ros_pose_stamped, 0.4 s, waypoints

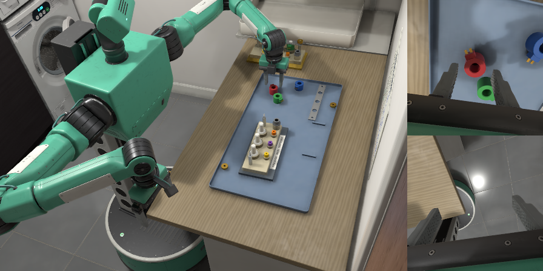R 440 -371 246, 0 0 -100, 0 -100 0, 110. L 440 440 59, 0 -1 -100, 99 13 0, 51. Base. Camera 956 -795 1161, -42 56 -72, 86 49 -12
right_pose: {position: {x: 0.4401, y: -0.3713, z: 0.2460}, orientation: {x: -1.000, y: 0.000, z: 0.001, w: 0.000}}
right_gripper: {position: 0.1100}
left_pose: {position: {x: 0.4399, y: 0.4405, z: 0.0591}, orientation: {x: 0.658, y: 0.753, z: -0.003, w: 0.003}}
left_gripper: {position: 0.0513}
base: {forward: 0.0000, left: 0.0000, turn_left: 0.000}

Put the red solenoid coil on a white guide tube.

right_pose: {position: {x: 0.4398, y: -0.3712, z: 0.2461}, orientation: {x: -1.000, y: 0.000, z: 0.000, w: 0.000}}
left_pose: {position: {x: 0.4397, y: 0.4394, z: 0.0343}, orientation: {x: 0.690, y: 0.724, z: -0.003, w: 0.002}}
base: {forward: 0.0000, left: 0.0001, turn_left: 0.000}
